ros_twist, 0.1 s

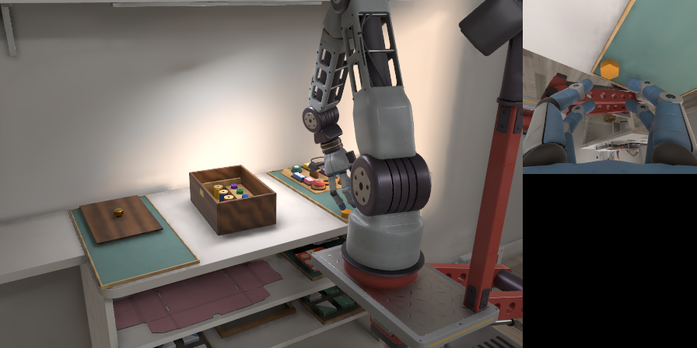R 155 -290 59, -23 35 -91, -83 -55 0, 48, tips 19 -32 146, 18 32 146, -18 32 146, -18 -32 147. Base. Camera 953 686 601, -43 -83 -35, -89 46 0

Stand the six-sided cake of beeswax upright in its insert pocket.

twist: {linear: {x: 0.000, y: 0.000, z: 0.000}, angular: {x: 0.00, y: 0.00, z: 0.00}}
gripper: {position: 0.048}
thumb: {thumb_x: 0.000, thumb_y: 0.000, thumb_z: 0.000}
index: {index_x: 0.000, index_y: 0.000, index_z: 0.000}
middle: {middle_x: 0.000, middle_y: 0.000, middle_z: 0.000}
ring: {ring_x: 0.000, ring_y: 0.000, ring_z: 0.000}
cmd_vel: {linear: {x: 0.000, y: 0.000}, angular: {z: 0.00}}
